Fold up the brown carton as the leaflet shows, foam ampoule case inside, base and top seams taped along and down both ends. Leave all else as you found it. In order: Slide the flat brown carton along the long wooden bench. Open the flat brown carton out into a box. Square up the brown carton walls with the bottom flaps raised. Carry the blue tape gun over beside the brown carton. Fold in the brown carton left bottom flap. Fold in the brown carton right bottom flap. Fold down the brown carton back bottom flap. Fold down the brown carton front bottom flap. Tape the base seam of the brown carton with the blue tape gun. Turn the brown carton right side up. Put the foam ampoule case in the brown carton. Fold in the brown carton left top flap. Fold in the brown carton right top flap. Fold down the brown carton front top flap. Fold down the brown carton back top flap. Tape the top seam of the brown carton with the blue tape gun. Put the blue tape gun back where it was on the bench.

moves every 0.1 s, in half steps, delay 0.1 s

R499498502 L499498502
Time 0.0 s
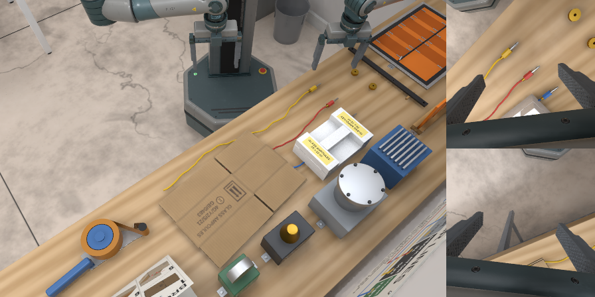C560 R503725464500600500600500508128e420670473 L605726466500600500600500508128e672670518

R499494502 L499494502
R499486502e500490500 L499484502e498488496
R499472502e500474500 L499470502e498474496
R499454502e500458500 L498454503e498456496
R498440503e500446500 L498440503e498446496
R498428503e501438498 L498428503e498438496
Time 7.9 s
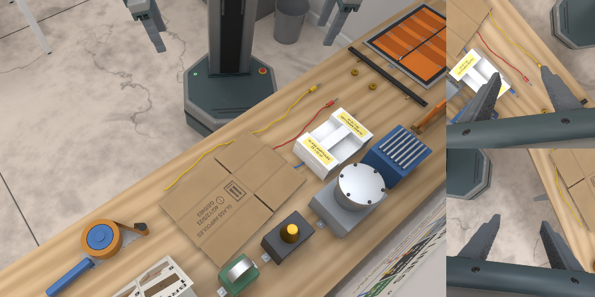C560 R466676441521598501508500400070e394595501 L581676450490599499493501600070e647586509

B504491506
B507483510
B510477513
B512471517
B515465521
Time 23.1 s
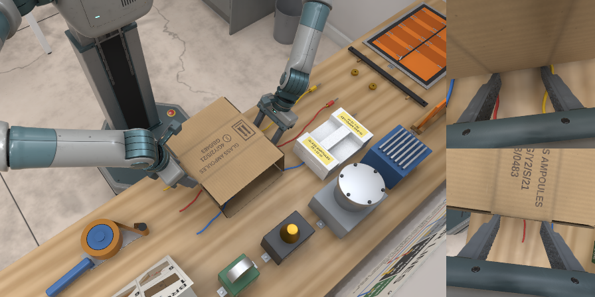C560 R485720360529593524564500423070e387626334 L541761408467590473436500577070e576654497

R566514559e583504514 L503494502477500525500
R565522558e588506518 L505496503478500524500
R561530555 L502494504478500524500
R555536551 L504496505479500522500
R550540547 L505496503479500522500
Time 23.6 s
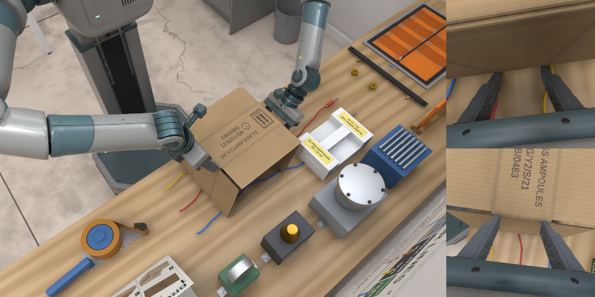C560 R499721372529592524564500423070e403626336 L542760408452578460436500577070e575664509

R544542541 L505496503482500522500
R538544536 L505496506483500520500
R536540533 L505496506483498520500
R531530529501500498489 L504494508485498518490
R506508509506500492500 L504490508487498515500
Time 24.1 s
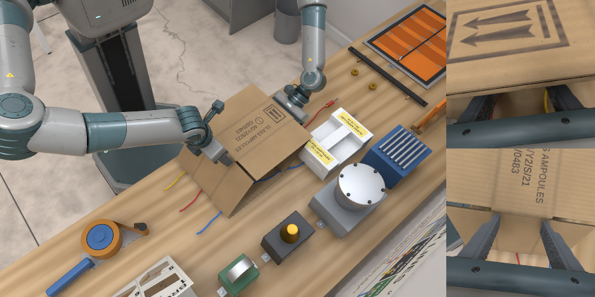C560 R509729380529593524564500423070e416630340 L543760409441565451436500577070e573673515

R477484484514500483491 L505486506488500511491
R452468461520500475500 L502478504490500510500
R437464451525500471500e357544460 L500472503491500509500
R432466447530500465500 L496458502491500509500e501494508
R432474447533500460500 L496448502493500507500
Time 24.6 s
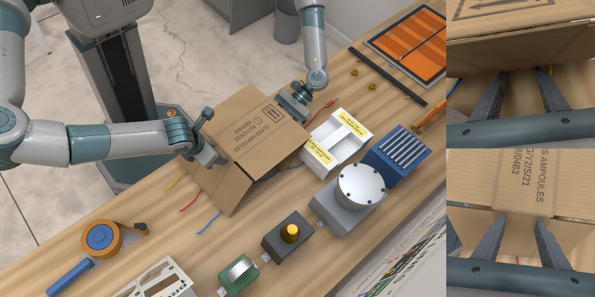C560 R505727378538587532564500423050e403636336 L544757410436555446436500576050e571677519

R429484448537500455500 L493438503491500509500
R427494451542500451492 L489434502492500511492
R425506454543500450500e349650533 L480434503490500515500
R426516460544500448491e372652549 L472436502485500518494
R427524465544502445500e396652561 L469440503483500520500
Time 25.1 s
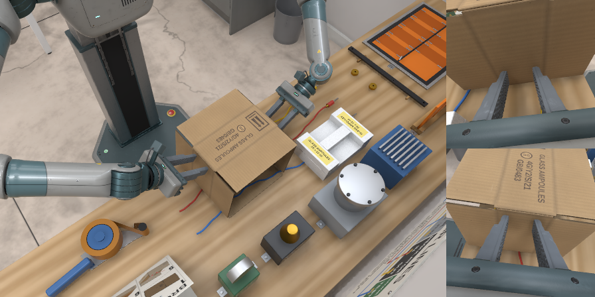C560 R492724368560561552565501424042e370658335 L543746411433547443435500576042e572674523

R427528468546502445494e422648570 L466442503481500521494
R426530470548502443500 L465442505481500523500
R426528470546502445500 L462444505479500522500
R443520477536502457500 L473458503486500517500
L485474504490500510500
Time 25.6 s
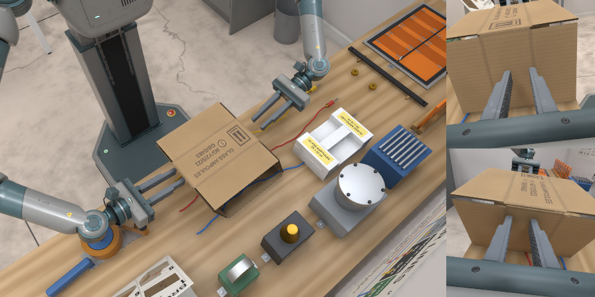C560 R477730361574518564565501424030e354685348 L536734411427530438435500576030e570676528

R486502495509502487500 L493488503
hold
hold
hold
hold
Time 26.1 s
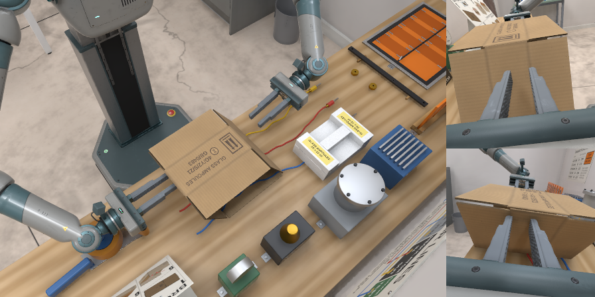C560 R473731359576504564564500423030e353692352 L535731411426524437435500576030e569678529

hold
R499504504 L480504486
R500508507 L464510472500502500500
R501510508 L450514463
R504508508 L452514461
R506502509 L462508471
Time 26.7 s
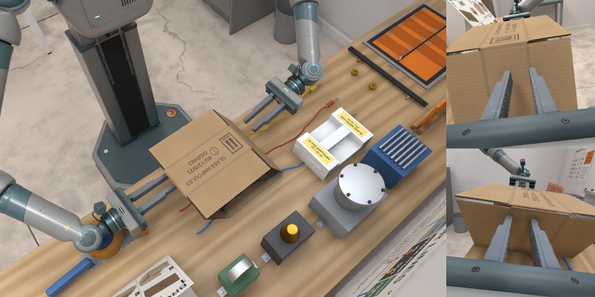C560 R473733360576504564564500423030e353693353 L530733407425524438436500577030e569680526

R508494510 L472504480
R508486513 L485498490
R509480511 L491492496
R511478512 L497490498
R511478512 L497488500
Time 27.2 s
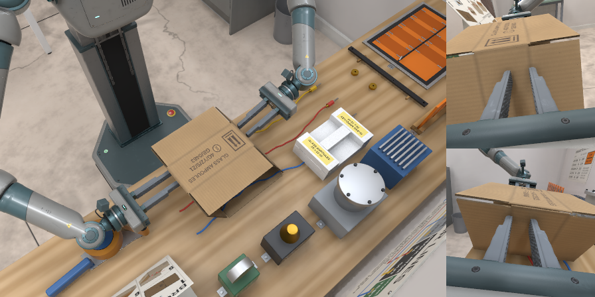C560 R475731362576504564564500423030e354693353 L525733404425524438436500577030e568682523

R512480514 L496490499
R512482514 L494492498
R514488515 L491494496
R514488515502500501500 L489492492502500501500e505494486
R515472510508500506500 L490476490509500509500
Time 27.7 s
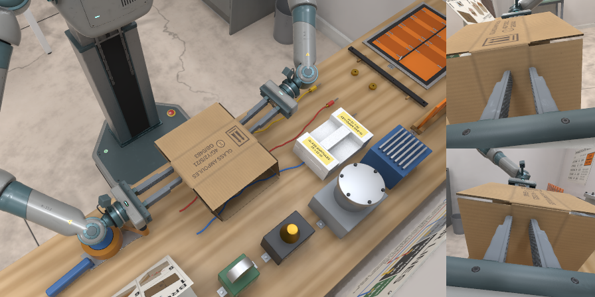C560 R477728363577504564564500423030e353692352 L526732404426524438436500577030e569681523

R515452506517500514500 L490454486516500516500
R517438500527500521500e510462475 L492440484524500524500
R516434494530500526500 L495434482529500528500
R519436491534500529500 L497436480531500532500
R518442488535500530500 L498440479533500533500
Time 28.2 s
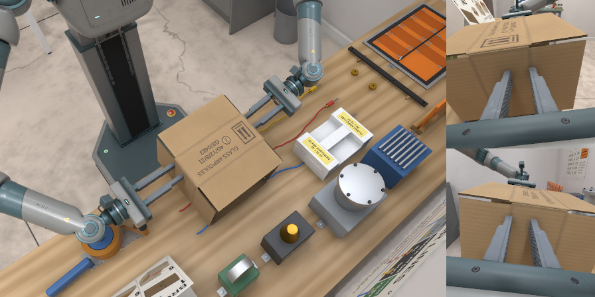C560 R479719361577504564562519424030e353687349 L526723402423523441437481575030e571676521

R518448485538500529500 L497446476535500534500
R516454484540500530500 L497450473536500535500
R515460482540500530500 L496456470536500535500
R515466479537500531500 L496462468536500533500
R513472478537500531500 L495468465536498533500
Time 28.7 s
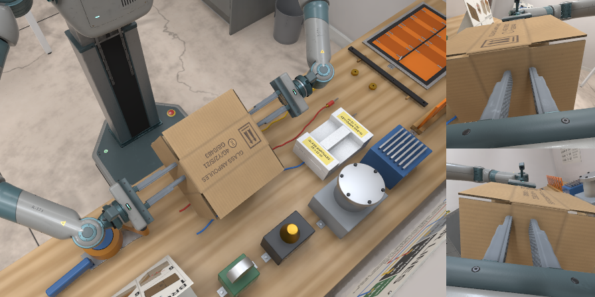C560 R481710357576503565555550433030e355680345 L528714398418518446445450567030e573671514

R513476475537502531500 L494472464536498533500e501490442
R511484474540502530500 L493480461537498534500
R511488471540502530500e532480486 L493484458537500534500
R511496471538502529500 L493490458536500533500
R511500471537502531500 L493496458536500533500
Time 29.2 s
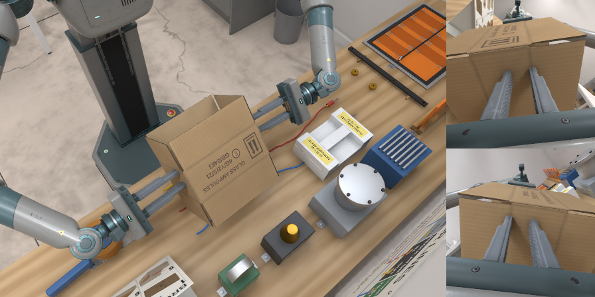C560 R482707349576502565541576450030e359675342 L529709391415512449459424550030e573669505

R510506473537500531500 L493502458537498531500
R510512473539500532500 L491506457539498532500
R508518474538502529500 L492512460539498532500
R509524477538502529500 L492518463539498532500
R511530481538502529500 L491526467537498531500
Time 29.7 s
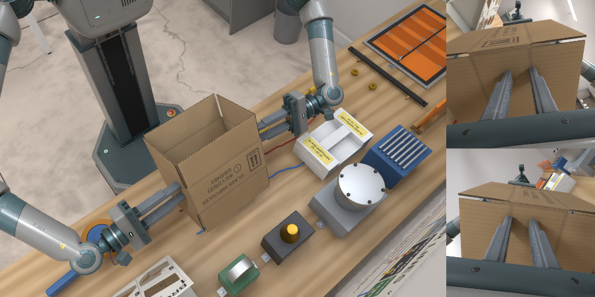C560 R483710342577501564522593472030e364674340 L529711383413506451478407528030e571672494

R510536485537500531500 L494530471535498530500
R511540491535500527500 L493534478532498527500e476522447
R511542495530500524500 L494536481530498524500e477522452
R510540502522500518500 L492534487523498516500
R509532504515500513500 L491530491516500512500
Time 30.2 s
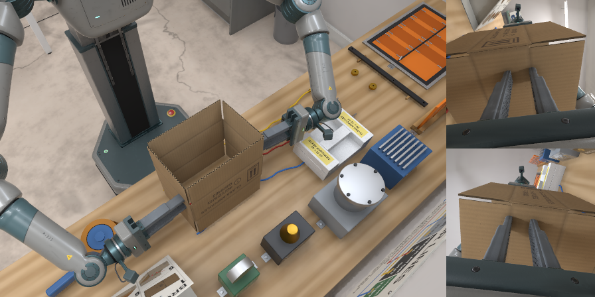C560 R483717337577500564504600495030e371676341 L530718379413501450496400505030e567676486

R509520509 L491520496
hold
hold
hold
hold
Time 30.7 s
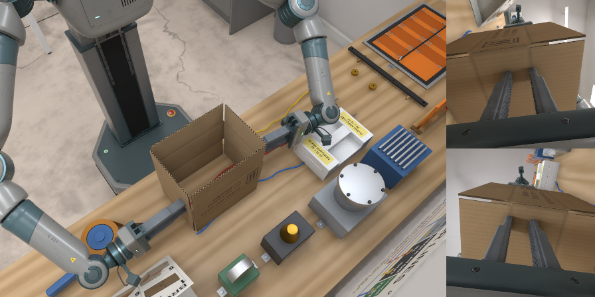C560 R484721337577500564500600500030e374679342 L530721378414500450500400500030e566678483

R498500503 L493500500
R488498496 L498498503
R477500491498500503500 L503498507
R467500484498500510500 L510498510
R456504479495504528500 L512498511
R445510474491508547504e444420475 L510498510
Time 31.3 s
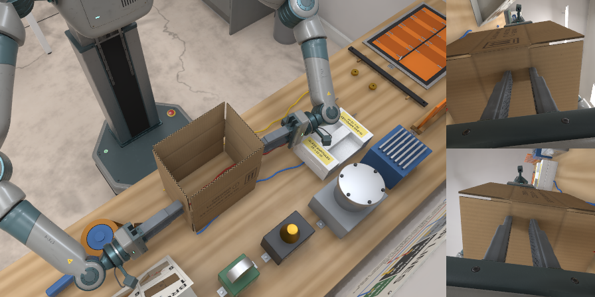C560 R481721336577502564498600500030e372678341 L531721378413500450500400500030e566678483

R431516469487514571500
R419522465483518591503
R412524462480524601500
R408524460477530602500
R406522456474536599500e495332487 Le497504490
